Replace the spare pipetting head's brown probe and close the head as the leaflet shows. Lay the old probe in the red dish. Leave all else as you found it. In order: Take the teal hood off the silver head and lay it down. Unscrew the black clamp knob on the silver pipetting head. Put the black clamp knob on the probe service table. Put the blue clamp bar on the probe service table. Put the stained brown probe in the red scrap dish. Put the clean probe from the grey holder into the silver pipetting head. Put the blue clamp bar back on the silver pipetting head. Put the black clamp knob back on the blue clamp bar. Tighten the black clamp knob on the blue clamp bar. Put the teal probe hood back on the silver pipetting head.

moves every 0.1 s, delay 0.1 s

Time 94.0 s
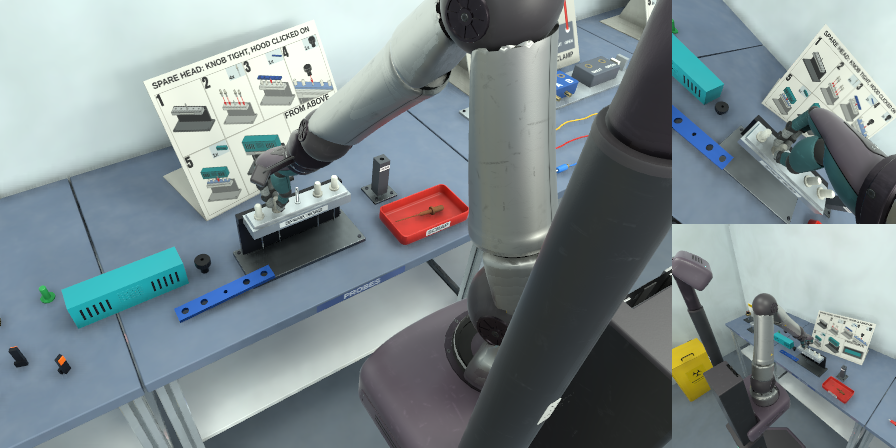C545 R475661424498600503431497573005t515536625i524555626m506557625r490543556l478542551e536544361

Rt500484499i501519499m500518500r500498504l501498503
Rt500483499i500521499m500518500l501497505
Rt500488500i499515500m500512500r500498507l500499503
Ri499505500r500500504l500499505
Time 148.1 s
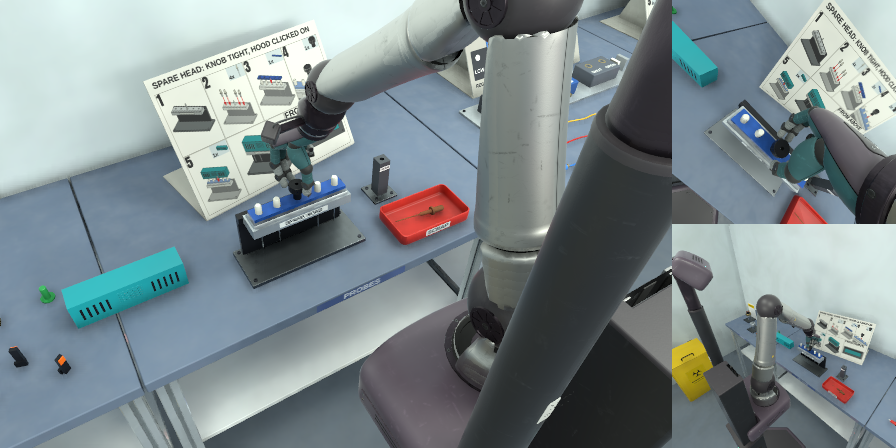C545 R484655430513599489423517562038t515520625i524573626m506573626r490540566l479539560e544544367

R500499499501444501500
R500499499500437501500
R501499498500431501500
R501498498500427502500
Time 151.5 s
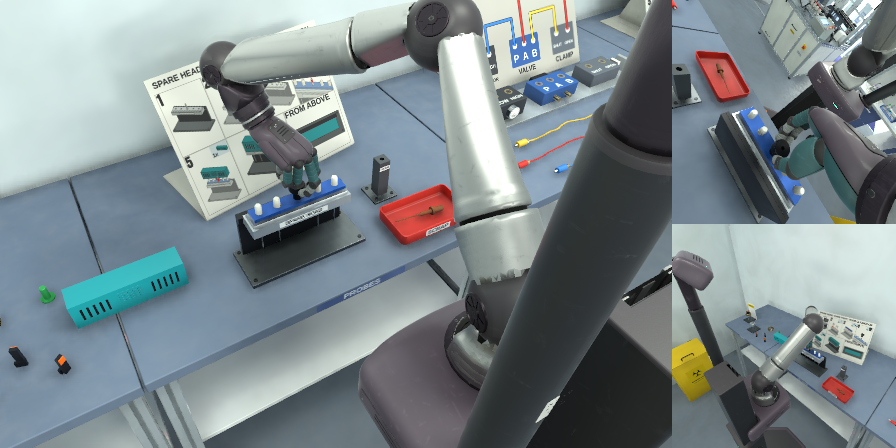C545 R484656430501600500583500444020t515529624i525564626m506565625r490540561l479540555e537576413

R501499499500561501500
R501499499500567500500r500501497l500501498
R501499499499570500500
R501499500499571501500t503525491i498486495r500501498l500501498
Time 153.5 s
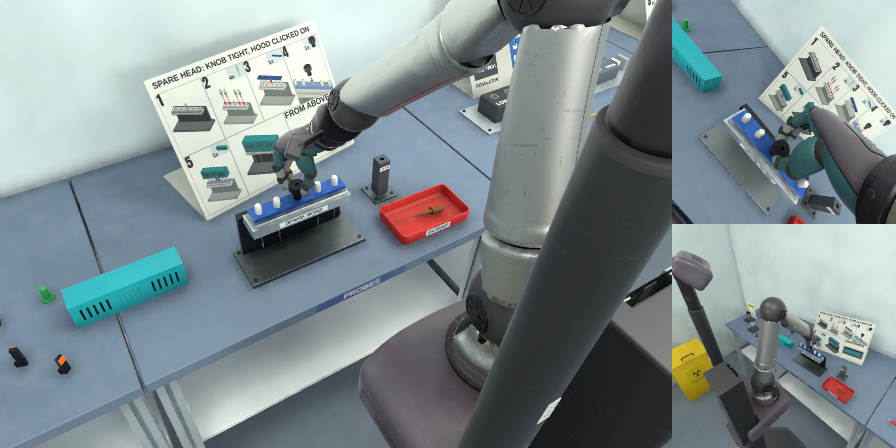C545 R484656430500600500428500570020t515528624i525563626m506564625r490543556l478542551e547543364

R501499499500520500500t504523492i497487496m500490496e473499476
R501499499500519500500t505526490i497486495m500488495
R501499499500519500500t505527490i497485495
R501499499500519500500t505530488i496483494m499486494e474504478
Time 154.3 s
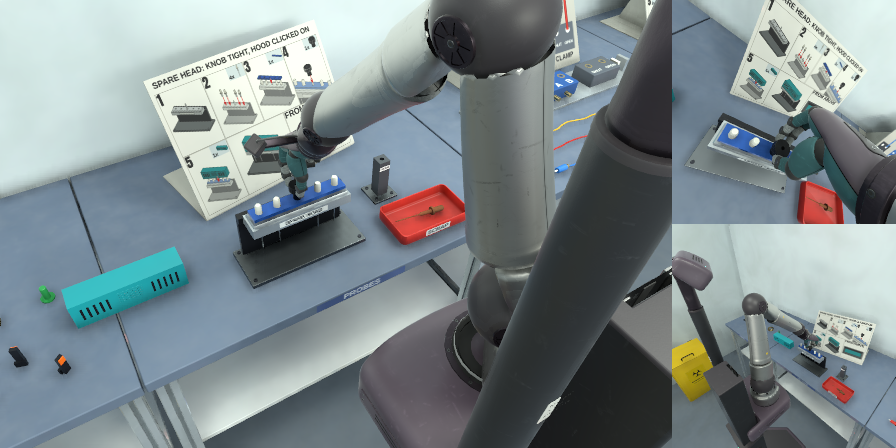C545 R484656430500600499467501595020t515529624i524564626m505564625r490543556l478542551e529545349

R501499500501545500500e452520468
R501499500501555500500
R501499500500563500500
R501499500500569499500
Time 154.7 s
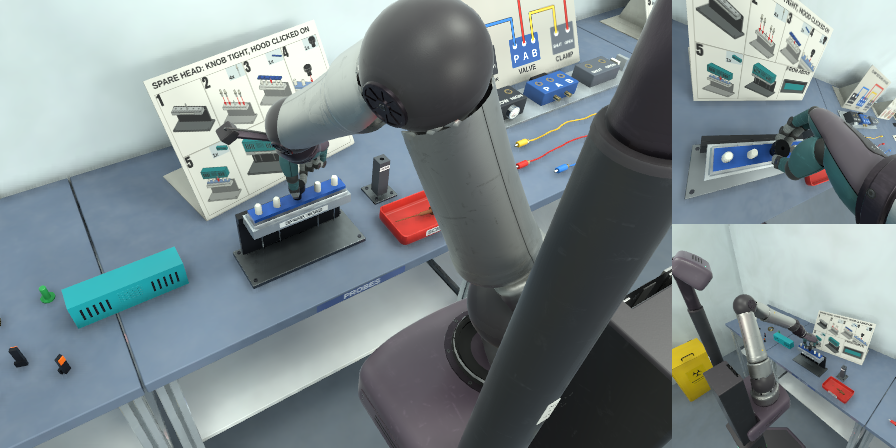C545 R484656430499600500522500597020t516529624i524564626m505564625r490543556l478542551e511553339

R501499500499571500500
R501499500499572500500
R501499499499572500500
R501499499499572500500
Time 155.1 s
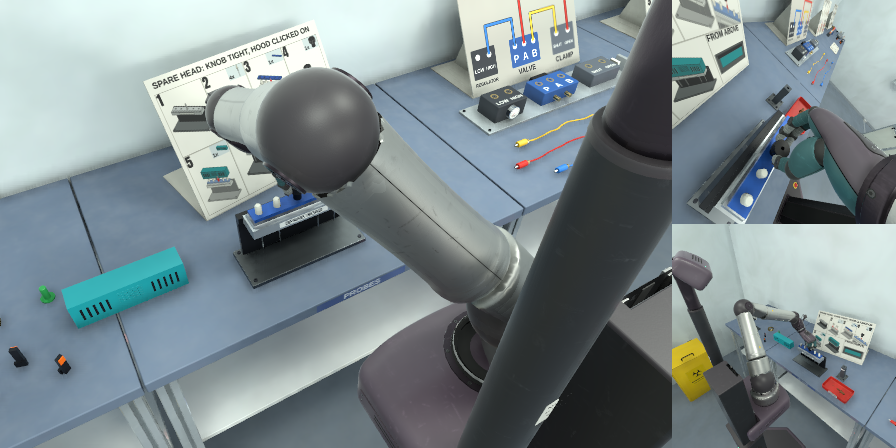C545 R484656430499600501588500548020t515529624i524563626m505564625r490543556l478542551e493568342

R501499499498572500500
R501500499498570501500
R501499499498565501500
R501499499498552501500
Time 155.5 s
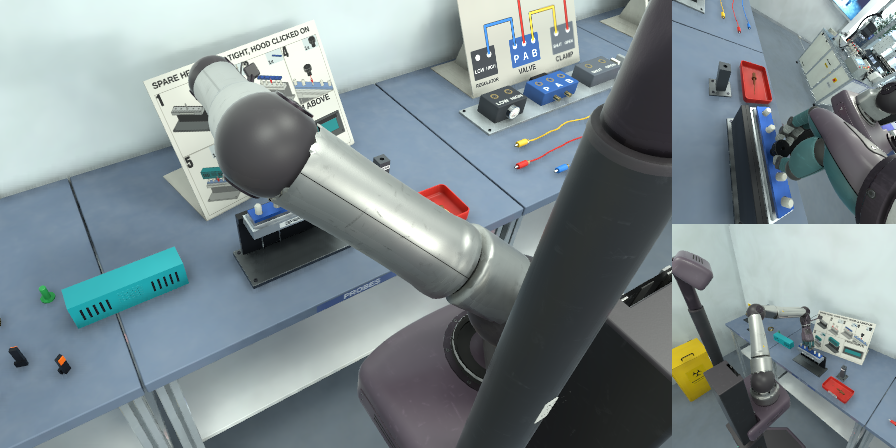C545 R484656430500600502594500467020t512529624i524563626m505564625r490543556l478542551e485579358

R501499498498537501500
R501499499499521501500
Rt513529489i497482493
hold
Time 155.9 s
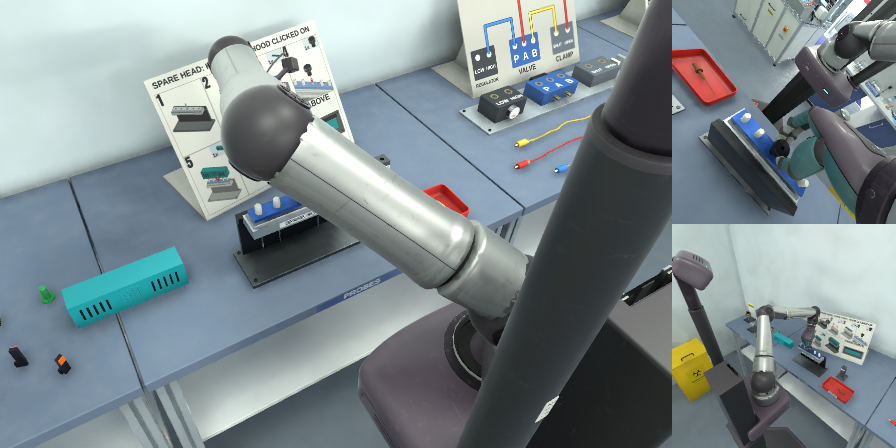C545 R484656430501600500573500432018t509530623i524563626m506564625r490543556l478542551e485582365

hold
Rt514529489
hold
R501499500500505501500t515529488
R501499500500511500500
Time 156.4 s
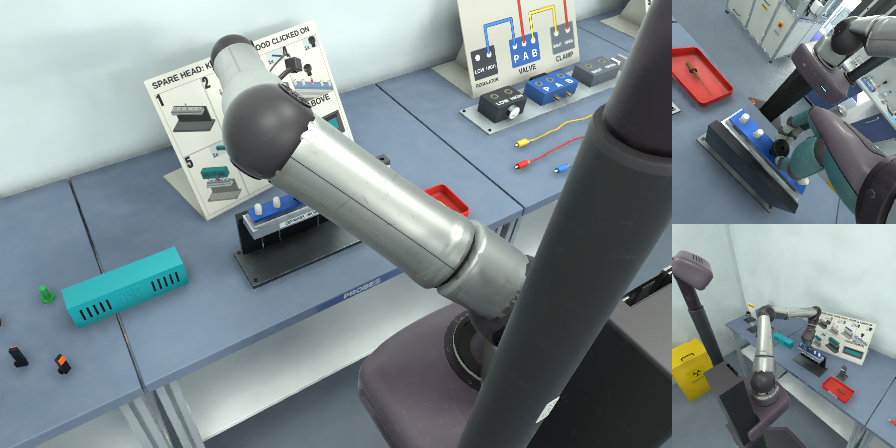C545 R484656430500600500572500431018t510530624i525563626m506564625r490543556l478542551e485582366

R501499500500518500500t516529488i496482493
R502499500500521500500
R502499500500518501500
R502499500500512501500
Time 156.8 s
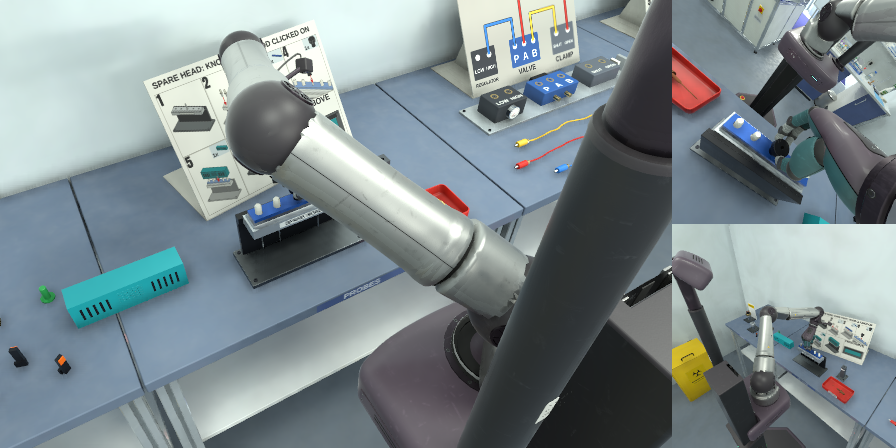C545 R484656430500600500556500417018t510530624i526563626m506564625r490543556l478542551e486582369

Rt517530488i495481493
hold
hold
R502499500500510500500
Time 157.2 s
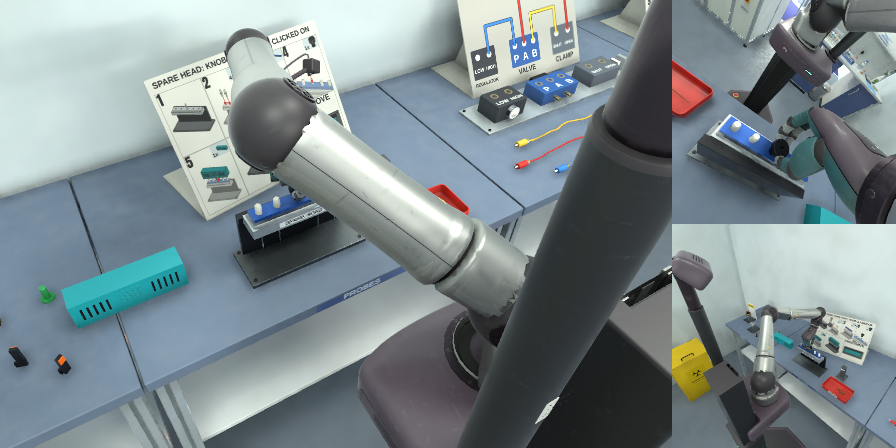C545 R484656430500600500553500415019t511530624i525563626m506564625r490543556l478542551e486582370

R502499500500519500500t518530487i496480492m500487495
R502499500500518500500
hold
hold
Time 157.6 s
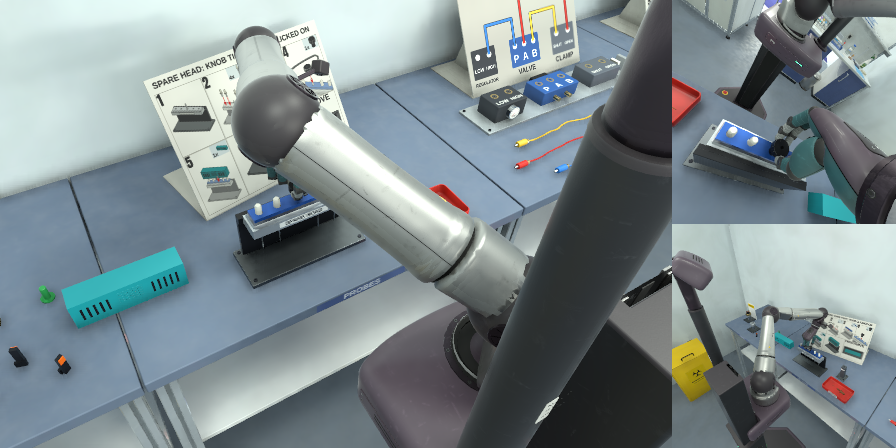C545 R484656430500600500538500408019t511530624i525563626m506564625r490543556l478542551e487582372

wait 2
Rt510516496i497490497m500493498
Rt501500500i500499500m500499500
Rt500498500i500502500m500502500
Rt501496500i500504500m500504500
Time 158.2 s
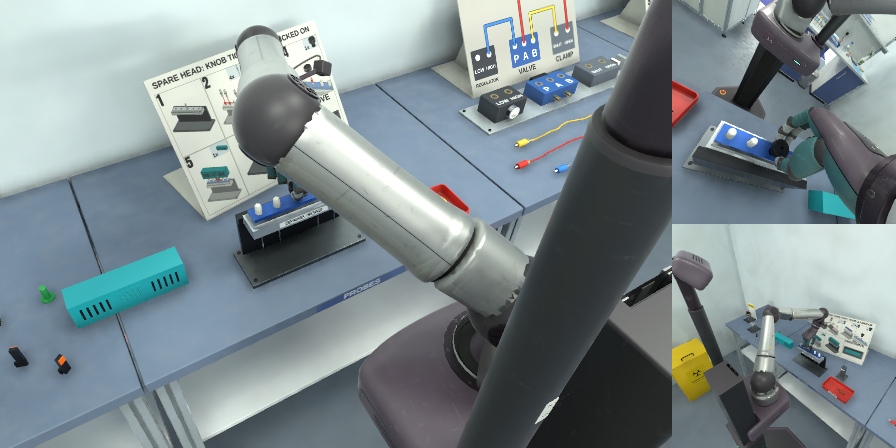C545 R484656430500600500537500407022t509528624i525564626m507565626r490543556l478542551e487582372

Rt503491500i500511500m500510500r500499502l500499501
Rt505478500i499523499m500524499r501496503l501497503
R501499499t504481500i499519499m500518499r500499505l501498506
Rt502489500i499511499r500499504l500499504
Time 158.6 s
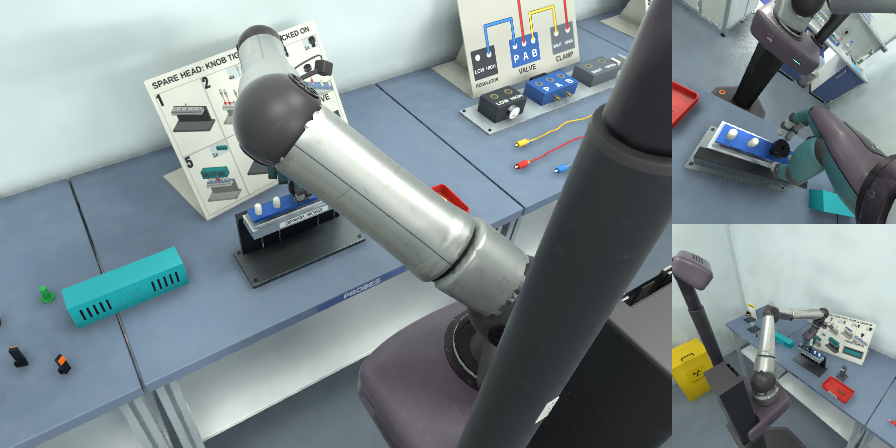C545 R484656430500600500537500407060t514510624i525584625m507585625r490540559l479540554e487582372

Ri499502500m500501500r500501505l500500502
Rt501500500r500499505l500500502
hold
Rr500500502
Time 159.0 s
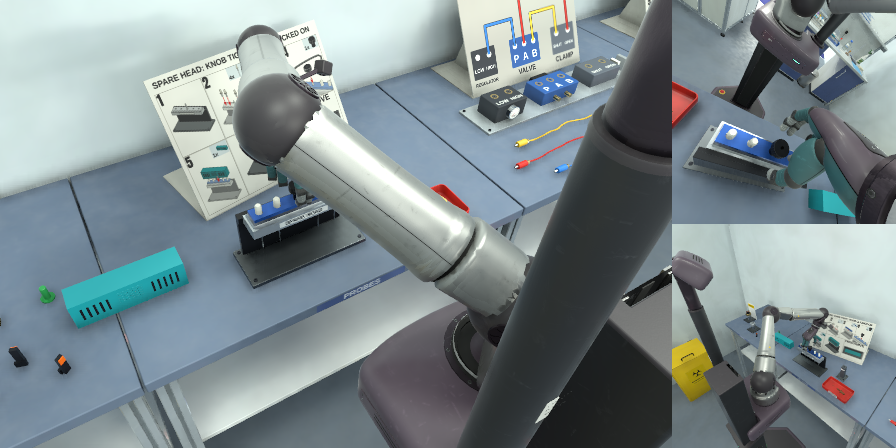C545 R484656430500600500537500407064t515507624i524586625m507586625r490540565l478540557e487582372

R501498499r500500501l500500502
R502497499500499500500
R502493500500494500500
R502488500500486500500l501500501
R499482499500475501500
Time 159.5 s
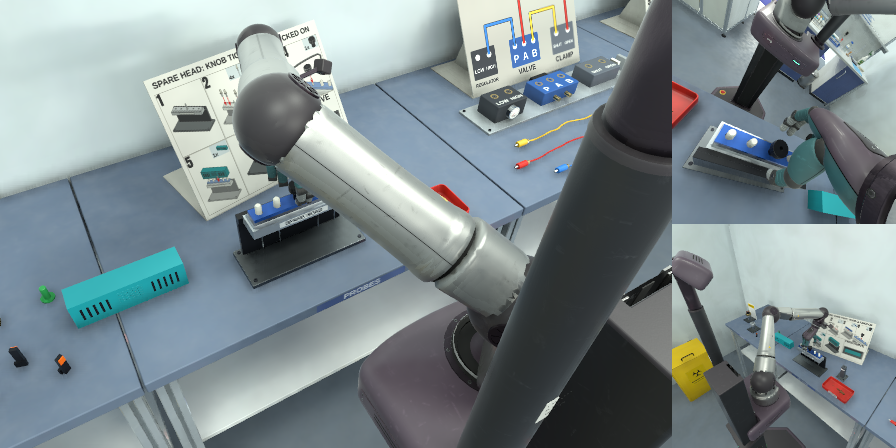C545 R484655430500600500540500408064t515507624i524586625m507586625r490540566l478540559e487581371

R494477497500463501500
R484478492500453500500l500499500
R470484486501444500500e495493460
R456491481501437500500
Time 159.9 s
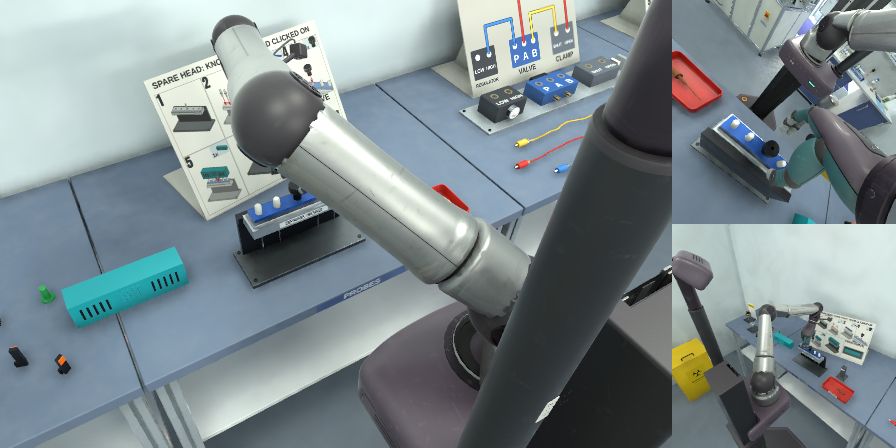C545 R481648429499600500576500435064t515507624i524586625m507586625r490540566l479539560e487577362

R446496477501432500500
R441499474501429499500
R439500473500429499500
R438501473501428499500
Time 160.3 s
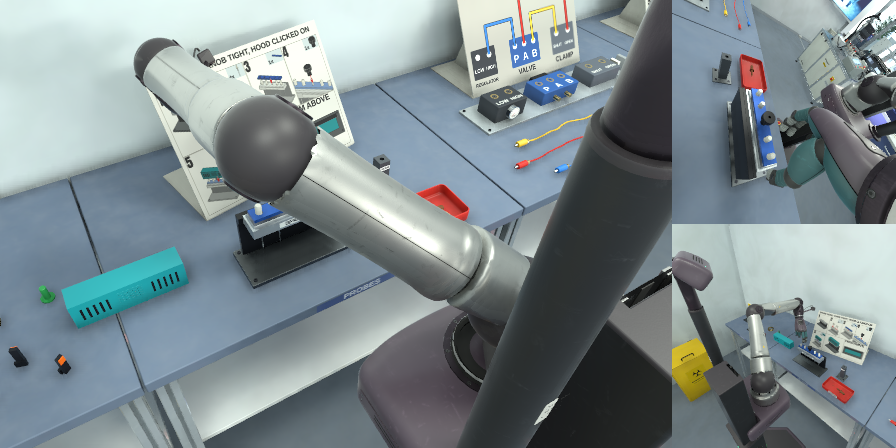C545 R462647421499600500600501510064t515507624i524586625m507586625r490540566l478539559e487575344

R438501473501428500500
R438501473501428501500
R438501472500428501500
R440504473500431501500
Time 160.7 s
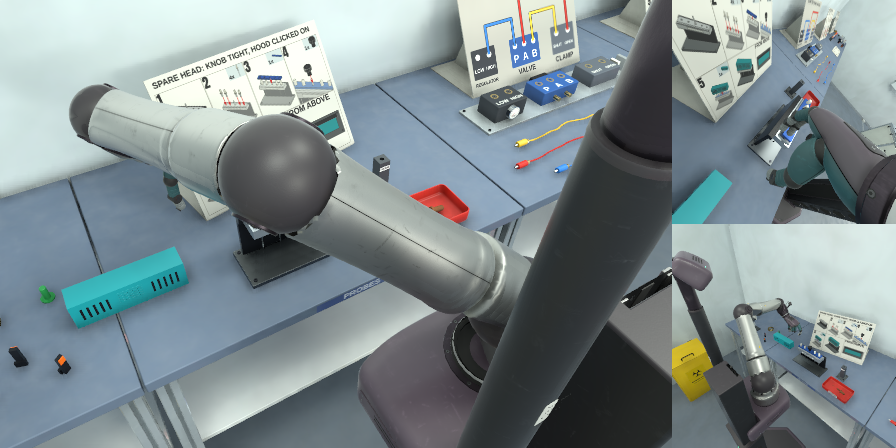C545 R441647412500600500558500581064t515507624i524586625m507586625r490540566l478539559e494568333

R443509474501435501500
R449520477501443501500
R457533480501453501500
R465545484500464501500
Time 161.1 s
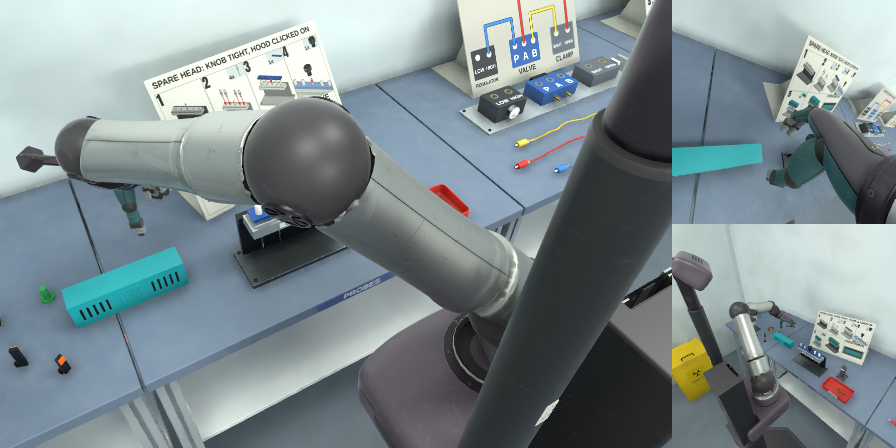C545 R421652404501600500487500599064t515507624i524586625m507586625r490540566l478539559e497565334

R471552488500472501500
R477548490500478502500
R485538493500485501500
R492524496499491501500
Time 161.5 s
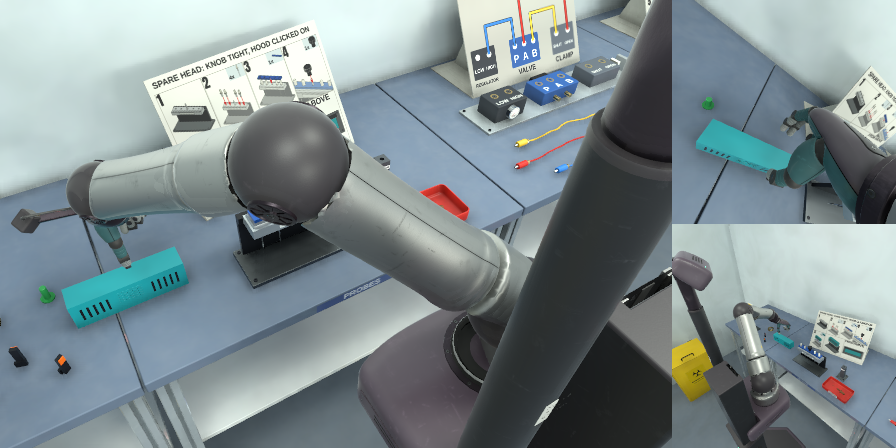C545 R411668399501600501454500589064t515507624i524586625m507586625r490540566l478539559e491571338

R497512498
hold
R501501500500500501500
hold
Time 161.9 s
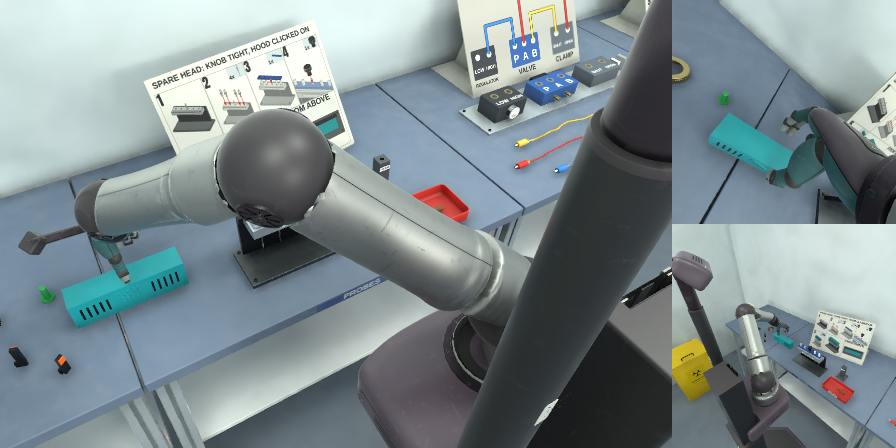C545 R409672399500600500449500586064t515507624i524586625m507586625r490540566l478539559e490572339

hold
hold
hold
R501503500
R500508500500499500500
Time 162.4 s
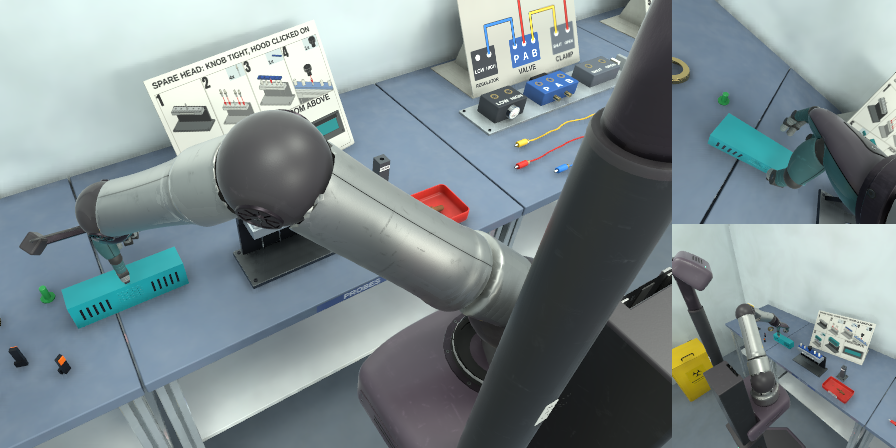C545 R409673399500600500450500586064t515507624i524586625m507586625r490540566l478539559e490572339

R499517500
R498524500
R499529500
R500529500
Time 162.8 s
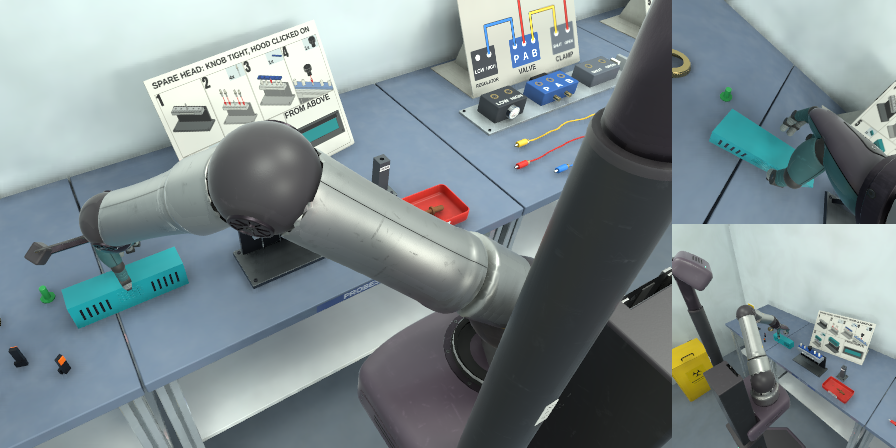C545 R408680399500600500449500586064t515507624i524586625m507586625r490540566l478539559e486576339

R501523500
R502516500
R501508500
hold
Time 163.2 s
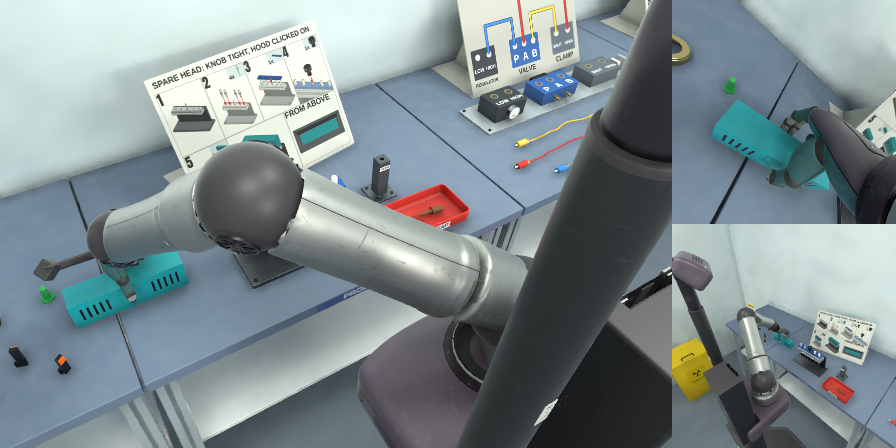C545 R408687399500600500449500586064t515507624i524586625m507586625r490540566l478539559e483581339

hold
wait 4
Rt500506500i500495500m500495500
hold
Rt500506500i500495500m500495500
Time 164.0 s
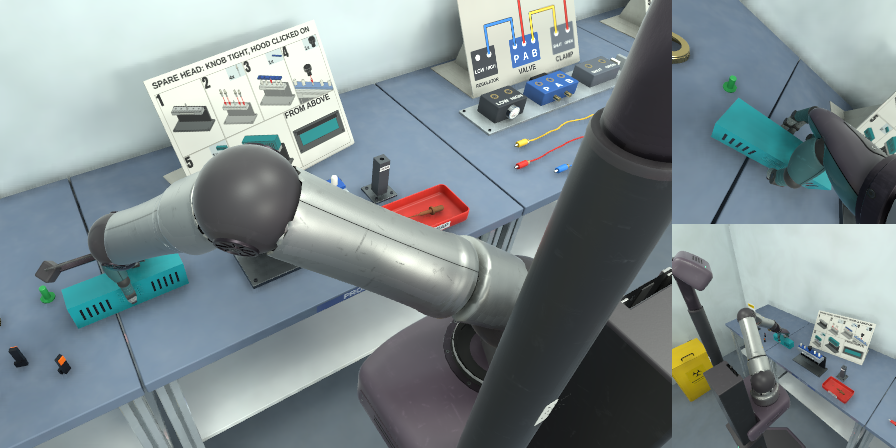C545 R408688399500600500449500586057t515511624i524583625m507583625r490540566l478539559e483581339

Rt500505500i500495500m500495500
Ri500495500m500495500
Rt500504500i500495500m500495500
Rt500504500i500495500m500495500
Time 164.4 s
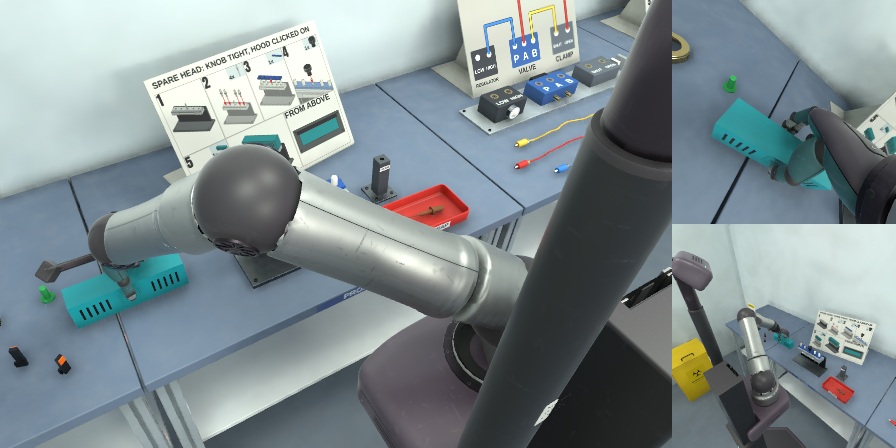C545 R408688399500600500449500586047t515515624i524577625m507577625r490540566l478539559e483581339

Rt500499500i500495500m500498500
Rt500508499m499497499
Rt501525495i499490498m499490497r500500498l501501498
Rt503540488i498483496m499483494r500500497
Rt504541486i498480495m500481494r500500497l501501497
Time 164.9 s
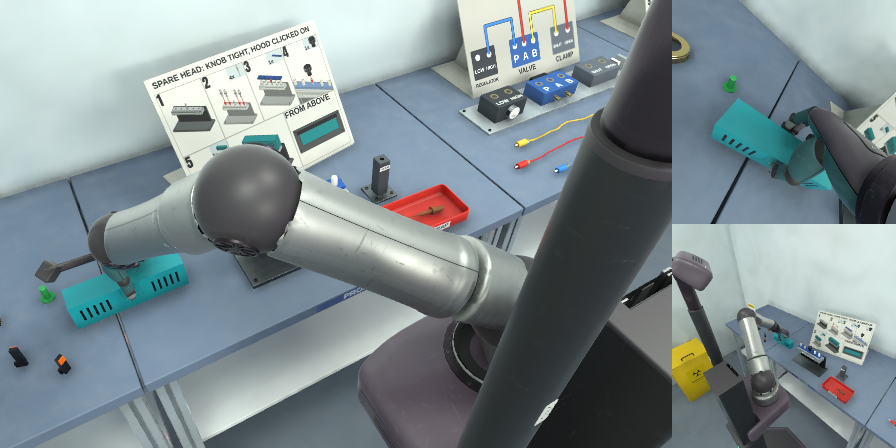C545 R408688399500600500449500586042t515518624i524575626m506575625r490540564l479540558e483581339

Rt505542485i498477494m500478493r500500497
Rr500500497l500500498
R502497499r500500497l500500498
R501492499r500500497l500500498
R501484499
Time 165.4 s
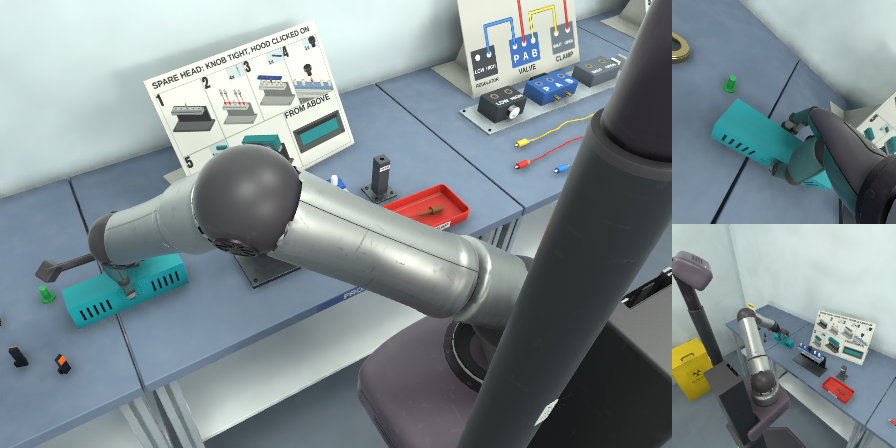C545 R408687399500600500449500586041t515518624i524574626m507575625r490540560l479540555e483580338

R502473500r500501497l500501498
R505463501
R508455502
R514449504r499501499l500501498
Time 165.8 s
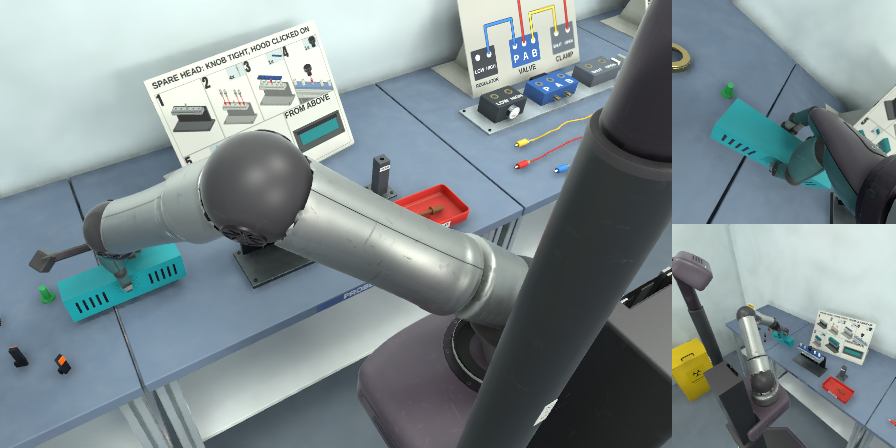C545 R409678399500600500449500586041t515518624i524574626m507575625r490541557l478541553e488574339

R520444506
R525440508
R527438508m498479492r500502499
R529439509
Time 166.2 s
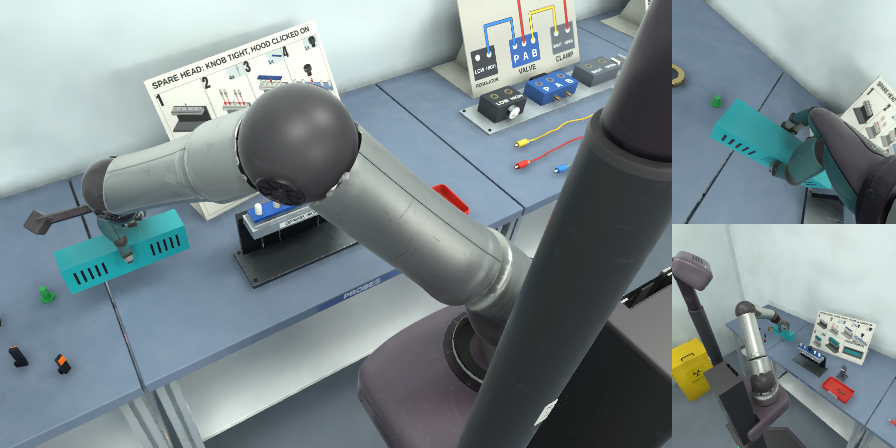C545 R415659401500600500449500586041t515518624i524574626m507575625r490542557l478542551e500561340

R532444510
R538454513
R546469517
R554482521
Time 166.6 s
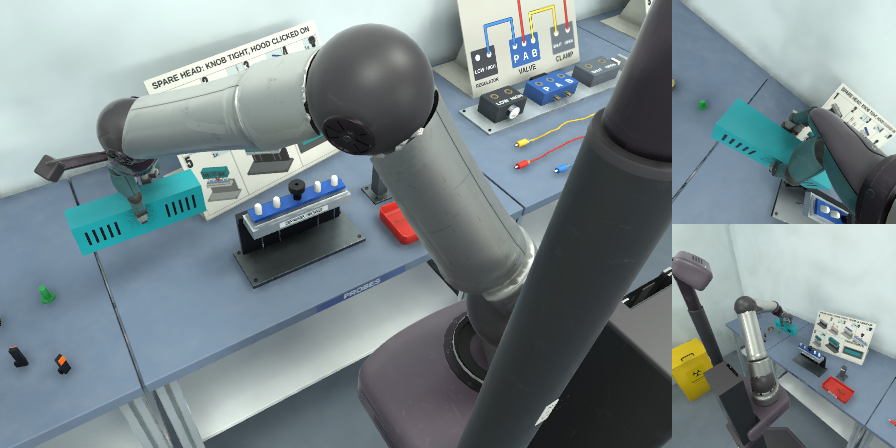C545 R426641405500600500449500586041t515518624i524574626m506575625r490543556l478542551e514551342

R560492524
R562497525
R563499526
R563500526
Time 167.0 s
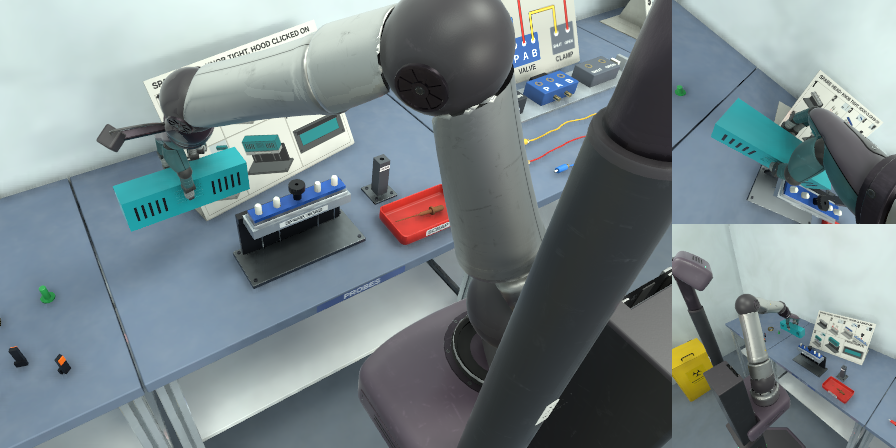C545 R446639414500600500449500586041t515518624i524574626m506575625r490543556l478542551e528545345

R564500526
R564500526
R564500526
R558502523
